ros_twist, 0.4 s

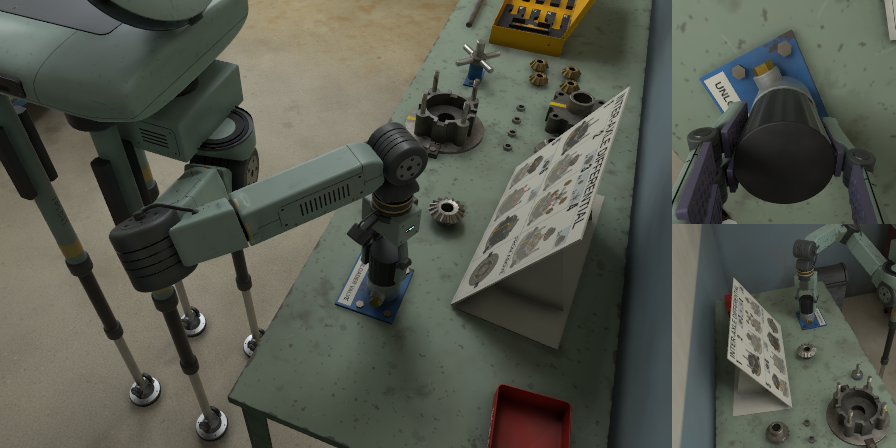R 583 -68 82, 0 -1 -100, 90 -44 0, 56. Camera 747 -686 865, -26 63 -73, 92 39 0

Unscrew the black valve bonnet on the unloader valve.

twist: {linear: {x: 0.000, y: 0.000, z: 0.000}, angular: {x: 0.00, y: 0.00, z: 0.17}}
gripper: {position: 0.044}
